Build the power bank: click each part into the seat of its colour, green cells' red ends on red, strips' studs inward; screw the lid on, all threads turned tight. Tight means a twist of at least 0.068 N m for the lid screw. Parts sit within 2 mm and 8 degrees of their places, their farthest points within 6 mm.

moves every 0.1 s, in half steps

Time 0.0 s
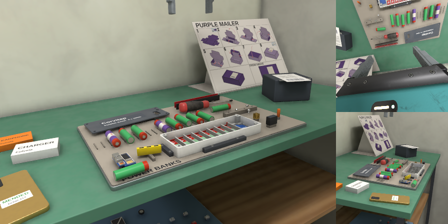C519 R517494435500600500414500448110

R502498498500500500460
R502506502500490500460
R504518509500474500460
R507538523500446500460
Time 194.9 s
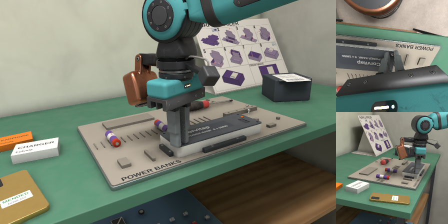C519 R504556365500600500441500420013

R502498498500436500500
R502498500500474500500
hold
R502498500500524500500
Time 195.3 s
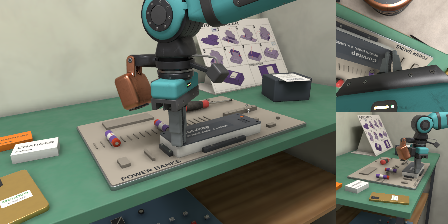C519 R504556365500600500457500410007

R502498500500568500500
R502498500500608500500
R502498500500628500500
R502498500502634500500
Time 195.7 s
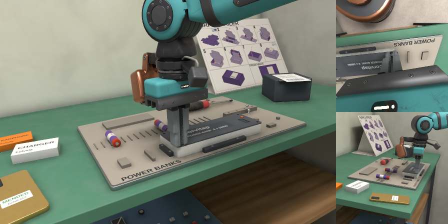C519 R504556365500600499413500451007

R502498500502634500500
R502498500502634500500
R502498500500634500500
R502498500500632500500
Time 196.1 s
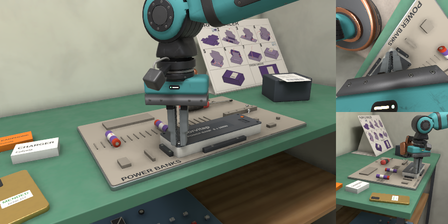C519 R504556365500600500405500530007

R502498500500600498500
R502498500500556498500
hold
R502498498500506500500
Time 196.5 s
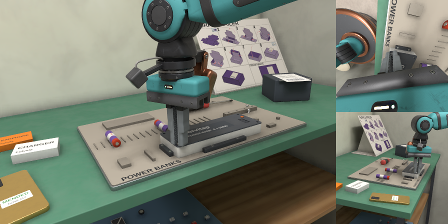C519 R504556365501600500420501560007

hold
hold
R502498498500546500500
R502498498500592500500
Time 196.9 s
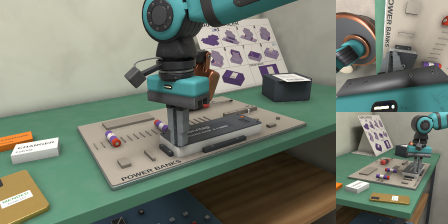C519 R504556365500600500424500565007

R502498500500628500500
R502498500500632500500
R502498500500600500500
R500498500500554500500
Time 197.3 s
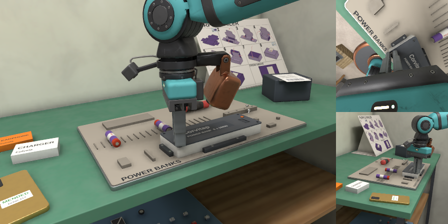C519 R504556365500600500492500600007

hold
R500498500
hold
R502498498500500500500
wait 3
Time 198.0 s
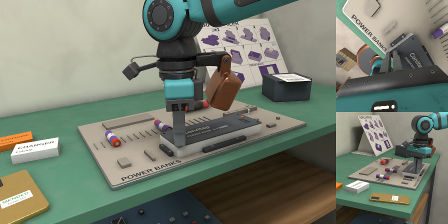C519 R504556365500600500496500600007

R502498500500500500510
hold
hold
hold
R500488498
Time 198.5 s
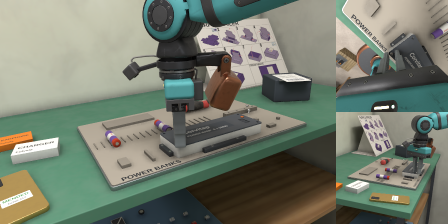C519 R504556365500600500496500600017

R502476502500496502500
R514468518500478502500
R530468535500458500500
R549478557500432500500
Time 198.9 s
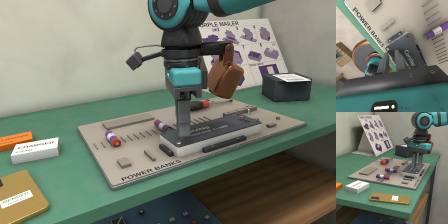C519 R507551369500600500481500598017

R560488573500414500500
R568494584500402500500
R571498586502400500500
R571498586502398500500
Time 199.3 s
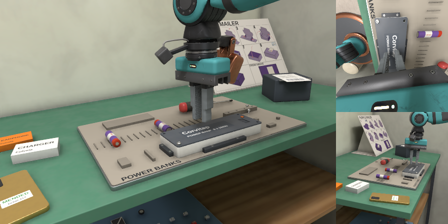C519 R518550383500600499430501571017

R573500585502398500500
R571498588502398500500
R573500587502398500500
R573498587502398500500
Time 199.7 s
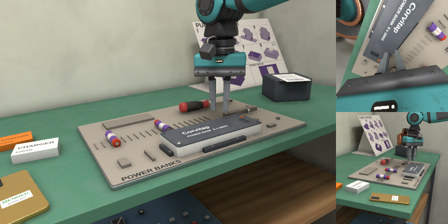C519 R531550398500600499401500517017

R573500587502396500500
R571502586502398500500
R560514571502416500500
R543526550502440500500
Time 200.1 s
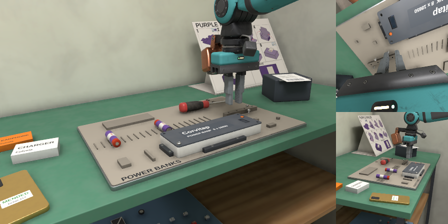C519 R542552412500600499408500461017

R524532528502466500500
R510528510
R504518501
hold
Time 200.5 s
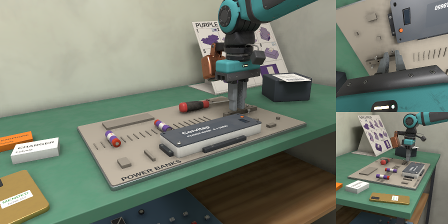C519 R544557415500600500412500452017

hold
hold
R500506498
R500514498
R500518498
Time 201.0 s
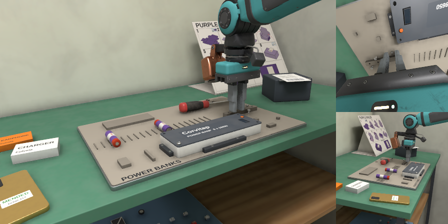C519 R544558415500600500412500452017

R500518498
R500512498
R500508498
hold
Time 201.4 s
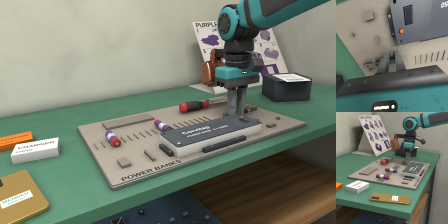C519 R544561415500600500412500452017

hold
R502498500500500500483
hold
hold
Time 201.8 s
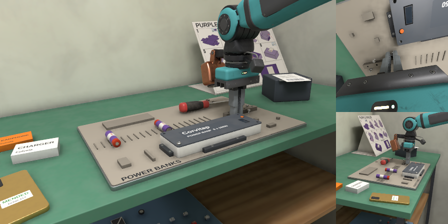C519 R544561415500600500412500452008

hold
hold
hold
R500486498
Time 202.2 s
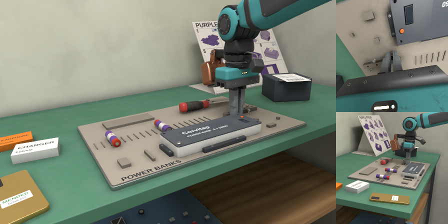C519 R544561415500600500412500452007

R500474498
R502454498
R499442496500498500500
R492442491500484500500
